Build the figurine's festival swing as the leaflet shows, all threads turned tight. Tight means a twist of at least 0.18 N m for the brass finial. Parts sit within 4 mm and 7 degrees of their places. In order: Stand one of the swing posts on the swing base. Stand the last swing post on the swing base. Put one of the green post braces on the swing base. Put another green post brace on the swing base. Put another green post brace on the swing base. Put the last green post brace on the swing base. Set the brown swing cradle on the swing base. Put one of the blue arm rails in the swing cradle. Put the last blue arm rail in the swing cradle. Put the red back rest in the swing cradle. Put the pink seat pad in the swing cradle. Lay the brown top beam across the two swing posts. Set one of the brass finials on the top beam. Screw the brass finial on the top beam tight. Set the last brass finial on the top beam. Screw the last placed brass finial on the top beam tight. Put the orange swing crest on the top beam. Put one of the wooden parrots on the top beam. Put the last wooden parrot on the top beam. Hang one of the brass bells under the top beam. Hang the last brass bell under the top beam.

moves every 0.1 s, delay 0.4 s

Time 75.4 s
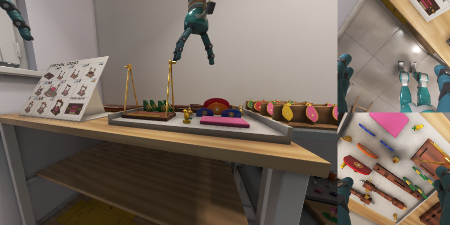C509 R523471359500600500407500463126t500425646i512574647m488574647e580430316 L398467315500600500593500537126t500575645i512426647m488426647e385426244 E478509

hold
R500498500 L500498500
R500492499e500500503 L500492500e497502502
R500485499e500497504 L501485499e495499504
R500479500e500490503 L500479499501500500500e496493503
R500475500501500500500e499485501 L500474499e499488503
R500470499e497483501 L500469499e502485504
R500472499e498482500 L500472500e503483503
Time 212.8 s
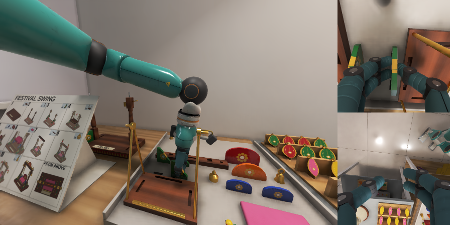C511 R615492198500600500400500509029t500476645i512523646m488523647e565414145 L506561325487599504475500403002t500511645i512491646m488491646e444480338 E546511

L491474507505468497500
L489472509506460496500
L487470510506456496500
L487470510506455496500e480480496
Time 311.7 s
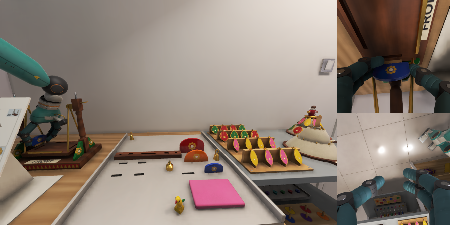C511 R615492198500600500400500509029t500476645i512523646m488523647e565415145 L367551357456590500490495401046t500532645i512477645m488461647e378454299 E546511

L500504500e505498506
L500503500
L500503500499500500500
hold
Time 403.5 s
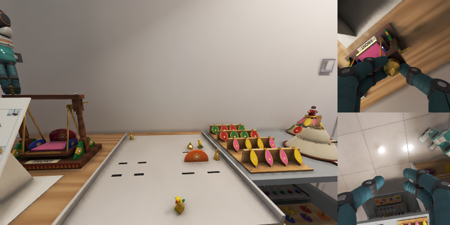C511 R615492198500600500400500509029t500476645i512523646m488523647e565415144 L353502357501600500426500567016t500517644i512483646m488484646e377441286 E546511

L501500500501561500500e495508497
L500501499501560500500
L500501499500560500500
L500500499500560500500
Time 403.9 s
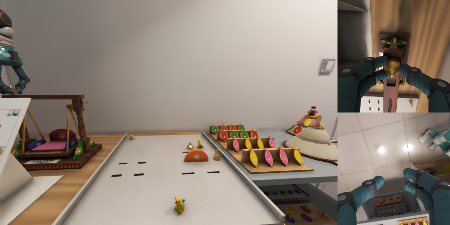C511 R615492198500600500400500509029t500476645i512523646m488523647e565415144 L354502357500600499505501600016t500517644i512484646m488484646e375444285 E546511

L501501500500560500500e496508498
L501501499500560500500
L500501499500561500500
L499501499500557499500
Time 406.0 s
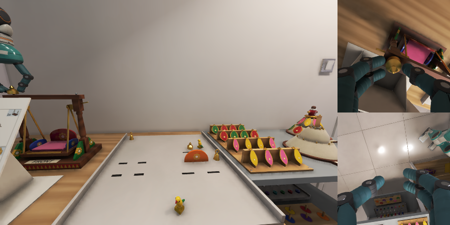C511 R615492198500600500400500509029t500476645i512523646m488523647e565415144 L354501356500600500585500553026t500522645i512478646m488479646e373447284 E546511

L499500500500439500500
L499500500500439500500
L499500500500439500500e504494502
L500499499500439500500
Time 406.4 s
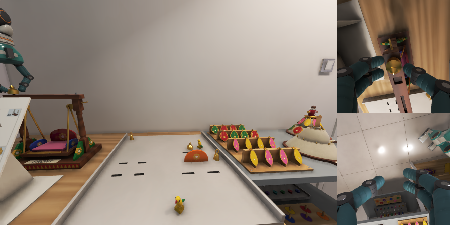C511 R615492198500600500400500509029t500476645i512523646m488523647e565415144 L353501357500600500511500599030t500524645i512477646m488477646e375444285 E546511

L500500499499439500500
L499500499499439500500e504493502
L500500499500439500500
L500500499500439500500t500497500i500504500m500503500
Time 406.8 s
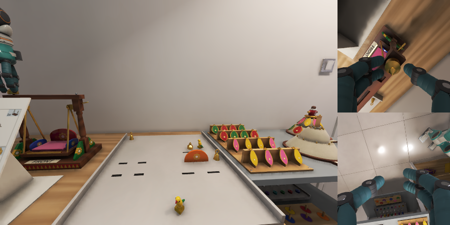C511 R615492198500600500400500509029t500476645i512523646m488523647e565415144 L353501357500600500429500571030t500524645i512477646m488477646e376441285 E546511

L500501499500440500500t500496500m500504500
L501502499500444500500i500504500m500504500e506494501
L501502499500464500500t500496500i500504500m500504500
L500502500500490500500i500504500m500504500
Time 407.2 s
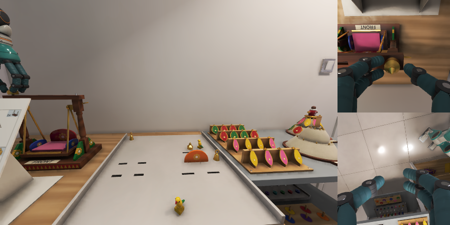C511 R614492198500600500400500508029t500476645i512523646m488523647e565415144 L353501356501600500401501489030t500524645i512477646m488477646e378438286 E546511

L499500500500522500500t500496500m500504500
L499500501500547500500t500497499i500502499m500502499
L499501501500558500500t500489496i500508497m500507497e492510498
L500501501500560500500t500482492i500515494m500513495
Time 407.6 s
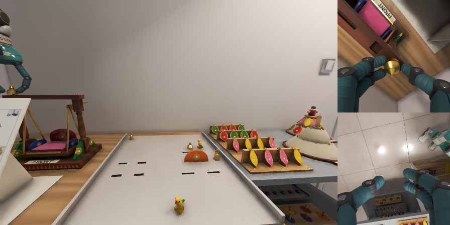C511 R615492198500600500400500509029t500476645i512523646m488523647e565415145 L353502356501600500434500425022t500520645i512481646m488481646e381435287 E546511

L500500501500560500500t500482492i500516494m500514495
L500500500500560500500t500482492i500517494m500515495
L500500501500561500500t500482492e494509498
L500500501500561500500
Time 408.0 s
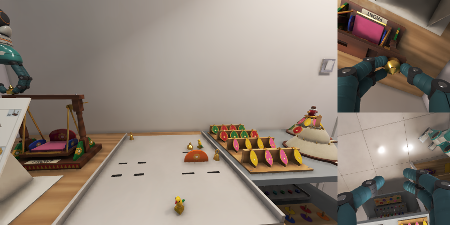C511 R615492198500600500400500509029t500476645i512523646m488523647e565415144 L353502356501600500405500469018t500518645i512483646m488483646e379437286 E546511

L501500501500560500500
L501501500500560500500
L501501500500560500500e495509498
L501500500500560500500
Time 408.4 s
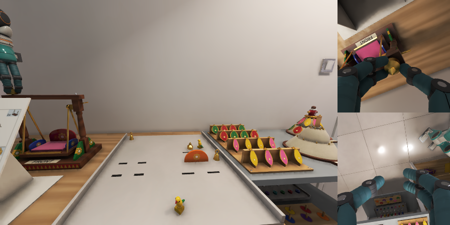C511 R615492198500600500400500509029t500476645i512523646m488523647e565415144 L353502356500600500416500554016t500517644i512484646m488484646e377441286 E546511

L501501500500561500500
L501501499500561500500
L500501499500560500500e495508498
L500501499500560499500
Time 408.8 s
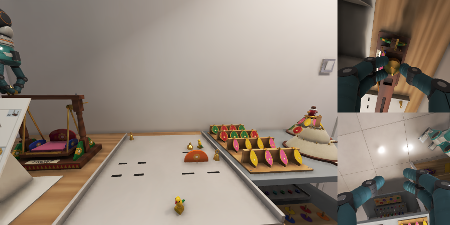C511 R615492198500600500400500509029t500476645i512523646m488523647e565415145 L353502357500600500489500599016t500517644i512484646m488484646e375444285 E546511

L500501499500560499500
L500501499500560500500
L501501499500561500500e497508498
L500501499500557500500
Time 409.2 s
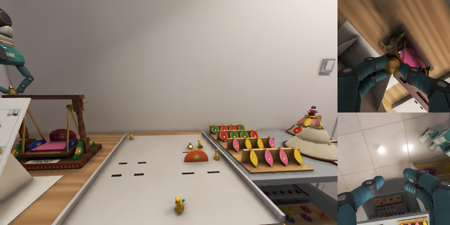C511 R615492198500600500400500509029t500476645i512523646m488523647e565415145 L354502357500600500570500571016t500517644i512484646m488484646e373447284 E546511

L500501500500536500500
hold
hold
hold
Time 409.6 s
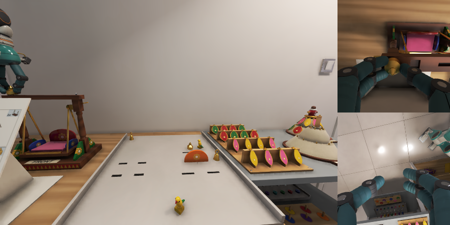C511 R615492198500600500400500509029t500476645i512523646m488523647e565415145 L354502356500600500600500491016t500517644i512484646m488484646e372449284 E546511

Lt500491497i500508498m500507498
Lt500501500i500501500m500501500
Lt500501500i500499500m500499500
Lt500502500i500497500m500497500
Lt500503500i500496500m500496500
Li500496500m500496500
Li500496500m500497500
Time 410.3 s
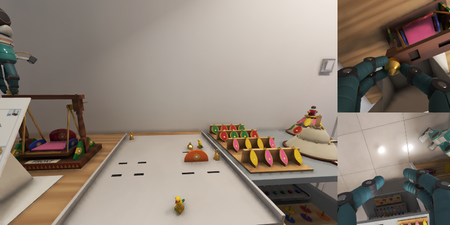C511 R615492198500600500400500509029t500476645i512523646m488523647e565415145 L354502356500600500592500460018t500519645i512483647m488483646e372450283 E546511

Lt500501500m500498500
Lt500502500m500498500
hold
L500499500500488500500
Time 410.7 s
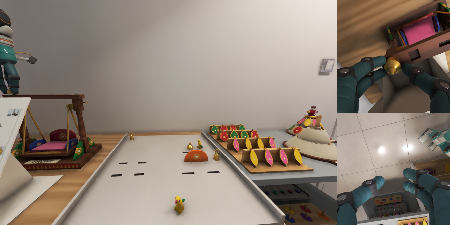C511 R615492198500600500400500509029t500476645i512523646m488523647e565415144 L354502356500600500592500461025t500522645i512479647m488479646e372450283 E546511

L500497500500464500500
L500497501500447500500m500499500e502496501
L499499501500441500500
L499500502500441500500
L499500501500440500500e503495502
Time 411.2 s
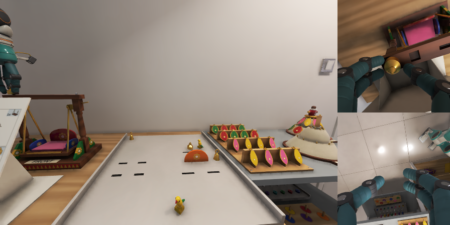C511 R615492198500600500400500509029t500476645i512523646m488523647e565415144 L354502356500600500596500473030t500524645i512477647m488477646e372450283 E546511

L500500501500440500500
L499500500500440500500
L499499500500441500500e503494501
L499499500500441500500
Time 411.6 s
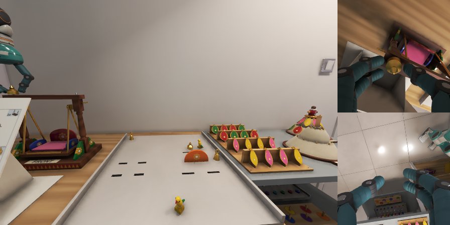C511 R615492198500600500400500509029t500476645i512523646m488523647e565415144 L354501357500600500583500555030t500524645i512477647m488476646e373447284 E546511

L499500500500440500500
L499500500500440500500e503494502
L500500500500441500500
L499500500500441500500
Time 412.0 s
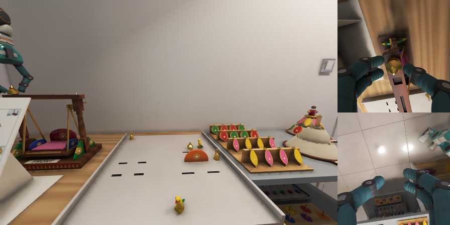C511 R615492198500600500400500509029t500476645i512523646m488523647e565415144 L353501357500600500511500599030t500524645i512477647m488476646e374445285 E546511

L499500499499440500500e504494502
L500500499499440500500
L500500499500441500500
L500500499500441500500
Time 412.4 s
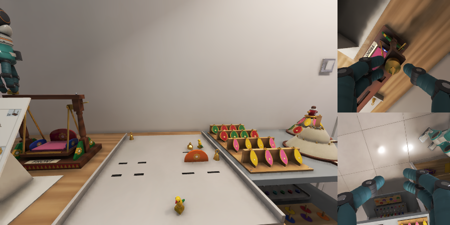C511 R615492198500600500400500509029t500476645i512523646m488523647e565415144 L353501357500600500431500572030t500524645i512477647m488476646e376442285 E546511

L500500499500440500500t500496500i500505500m500504500e505493501
L500501499500440500500
L500502499500454500500i500505500m500504500
L500502499500477500500t500496500i500505500m500504500
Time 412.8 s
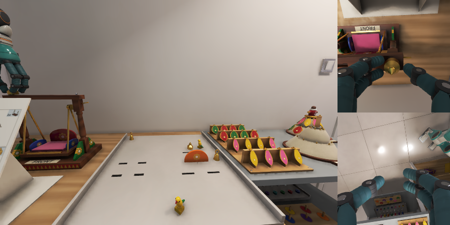C511 R615492198500600500400500509029t500476645i512523646m488523647e565415144 L353501356501600500400500493030t500524645i512477647m488476646e378439286 E546511

L500501500500507500500t500496501i500499500m500504500
L500501501500536500500t500501500i500501500m500501500e494507498
L499501501500554500500t500494497i500507497m500505498
L499501501500560500500t500486494i500514495m500511496
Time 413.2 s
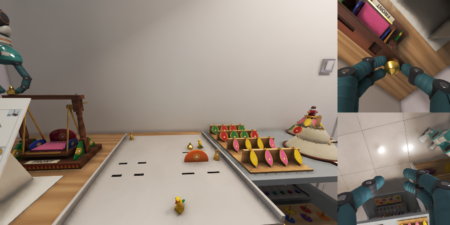C511 R615492198500600500400500509029t500476645i512523646m488523647e565415144 L353502356501600500431500428022t500520645i512482647m488480646e380436287 E546511

L500500501500560500500t500481491i500517493m500514494
L501500501500560500500m500513495e494510498
L500500501500560500500t500481492i500517494m500513495
L500500501500560500500t500482492
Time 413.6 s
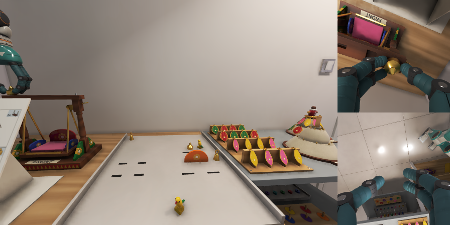C511 R615492198500600500400500509029t500476645i512523646m488523647e565415144 L353502356501600500403501474018t500518645i512483646m488483646e379438286 E546511

L500500500500560500500
L501500500500561500500e495508497
L501500500500561500500
L501500500501560500500
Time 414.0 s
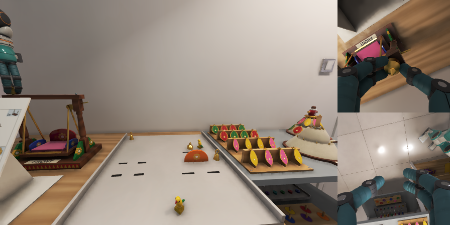C511 R615492198500600500400500509029t500476645i512523646m488523647e565415145 L353502357501600500419501558016t500517644i512484646m488484645e377441286 E546511

L501500500500560500500
L501500499500560500500e495508498
L501500499500560500500
L500500499500560499500
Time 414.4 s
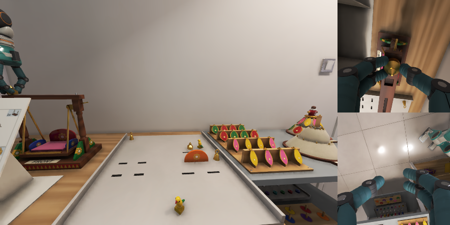C511 R615492198500600500400500509029t500476645i512523646m488523647e565415144 L353502357500600500494500600016t500517644i512484646m488484645e375444285 E546511

L500500499500561500500
L501500499501561500500e496508498
L501500499500560499500
L500501499500560499500
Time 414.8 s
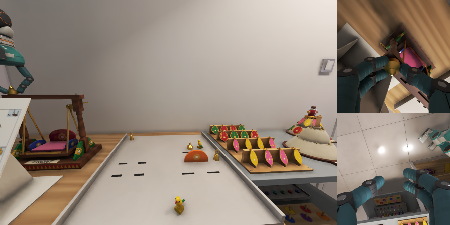C511 R615492198500600500400500509029t500476645i512523646m488523647e565415144 L354502356500600500573500568016t500517644i512484646m488484645e373447284 E546511

L499501499500547500500
L500500500500524500500
hold
hold
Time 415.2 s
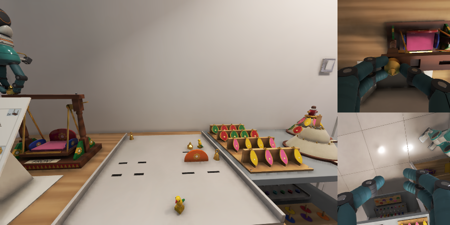C511 R615492198500600500400500509029t500476645i512523646m488523647e565415145 L354502356500600500599500486016t500517644i512484646m488484645e372449284 E546511

hold
Lt500491497i500509497m500507498
L499499500500496500500t500499500i500501500m500501500
L499498500500475500500t500501500i500499500m500498500e499500500
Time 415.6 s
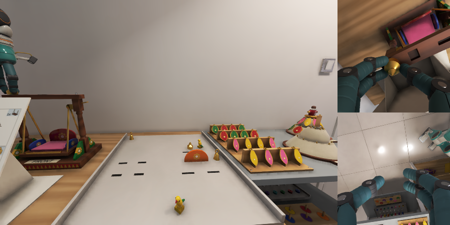C511 R615492198500600500400500509029t500476645i512523646m488523647e565415144 L354502356500600500590500456016t500517644i512484646m488484645e372450283 E546511

L500497500500453500500t500502500i500497500m500497500
L500497501500442500500t500503500i500496500m500496500
L500499501499439500500e504495503
L500500501500439500500t500502499m500499500
L500500501500439500500t500501500i500497500m500499500
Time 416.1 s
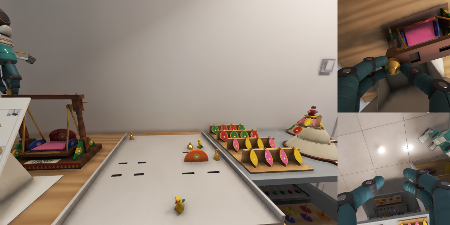C511 R615492198500600500400500509029t500476645i512523646m488523647e565415144 L354502356500600500598500479020t500519645i512483647m488482646e372450283 E546511

L499499501500439500500t500502500m500499500e503494502
L499500501500439500500t500502501m500498501
L499500500500439500500
L499500500499439500500i500499500e504494502
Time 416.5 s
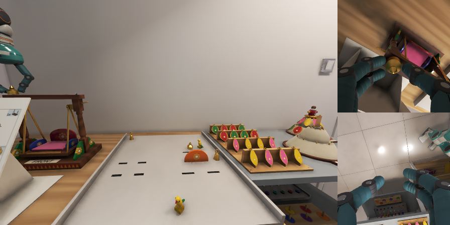C511 R615492198500600500400500509029t500476645i512523646m488523647e565415144 L354501356500600500578500562026t500522645i512479647m488479646e373447284 E546511

L500500500500439500500t500501500m500499500
L499500500500439500500
L499499499500439500500e504494501
L499499499500439500500
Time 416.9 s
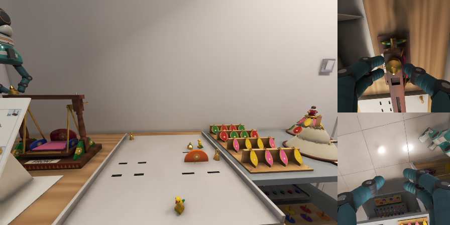C511 R615492198500600500400500509029t500476645i512523646m488523647e565415144 L353501357500600500500500600030t500524645i512477647m488477647e375444285 E546511

L500500499500439500500
L499500499500439500500e504493501
L500500499499440500500
L500500499500440500500t500496500i500504500m500505500
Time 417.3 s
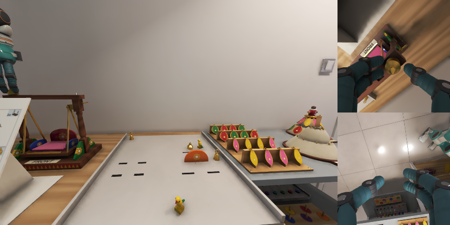C511 R615492198500600500400500509029t500476645i512523646m488523647e565415145 L353501357500600500422500563031t500525645i512476647m488476647e376441285 E546511

L500501499500439500500i500505500e505493501
L500502499500443500500t500496500i500505500m500505500
L500502500500464500500t500496500i500505500m500505500
L500502500500490500500t500496500i500504500m500501500
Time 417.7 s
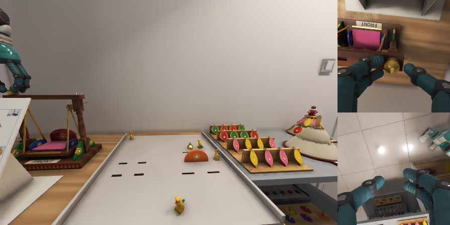C511 R615492198500600500400500509029t500476645i512523646m488523647e565415144 L353501356500600500402500479031t500525645i512476647m488477647e378438286 E546511

L500501500500522500500t500496499i500504499m500504499
L500501500500547500500t500490496i500508497m500509497
L499501500500558500500t500484493i500513494m500514494e492510497
L499501501500560500500i500513495m500513495
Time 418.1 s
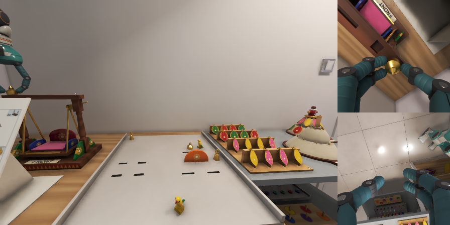C511 R615492198500600500400500509029t500476645i512523646m488523647e565415144 L353502356500600500435500424020t500519645i512482647m488482647e380436287 E546511

L500500501500561500500t500484493i500513495m500514495
L501500501500561500500t500482492i500515494m500515494
L500500501500560500500t500481492m500516494e494509499
L500500501500560500500
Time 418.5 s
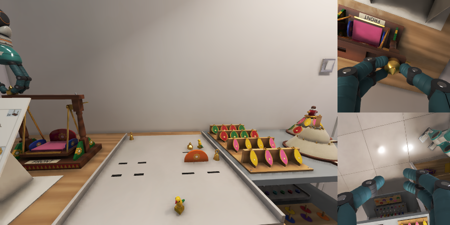C511 R615492198500600500400500509029t500476645i512523646m488523647e565415144 L353502356500600500402500480017t500517644i512484646m488483646e379438286 E546511

L501500501500560500500
L501501500500560500500
L501501500500560500500e495508498
L501500499500560500500
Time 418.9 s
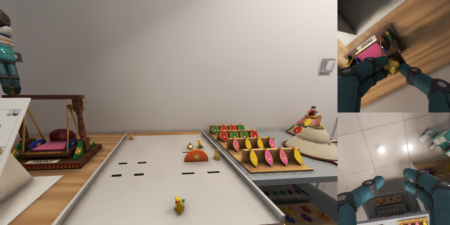C511 R615492198500600500400500509029t500476645i512523646m488523647e565415144 L353502357500600500423500563016t500517644i512484646m488484646e376441285 E546511

L501501500500560500500
L500501499500561500500e496508499
L501501499500561500500
L500501499500560500500
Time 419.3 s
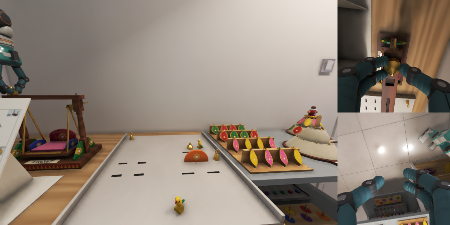C511 R615492198500600500400500509029t500476645i512523646m488523647e565415144 L353502357500600500500500600016t500517644i512484646m488483646e375444285 E546511

L500501499500560500500
L500501499500560500500e497508499
L500501500500560500500
L500501500500556500500
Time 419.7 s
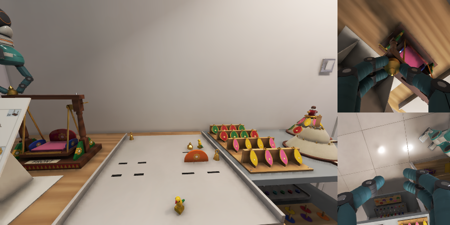C511 R615492198500600500400500509029t500476645i512523646m488523647e565415145 L354502356500600500578500563016t500517644i512484646m488484646e373447284 E546511

L499501500500536500500
L499501499500514500500
L500501500
hold
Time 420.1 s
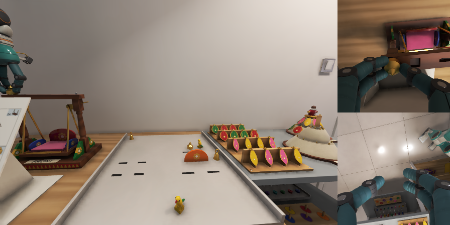C511 R615492198500600500400500509029t500476645i512523646m488523647e565415145 L354502356500600500598500481016t500517644i512484646m488484646e372449284 E546511

Lt500486494i500511496m500512496
Lt500495499i500504499m500504499
Lt500501500i500499500m500499500
Lt500502500i500498500m500498500
Lt500503500i500497500m500497500
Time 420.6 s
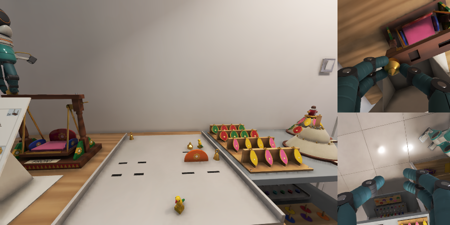C511 R615492198500600500400500509029t500476645i512523646m488523647e565415144 L354502356500600500592500460016t500517644i512484646m488483646e372450283 E546511

Lt500503500i500496500m500496500
Lt500503500
Lm500497500
Li500498500
Lt500502500
L500499500500496500500i500498500m500499500
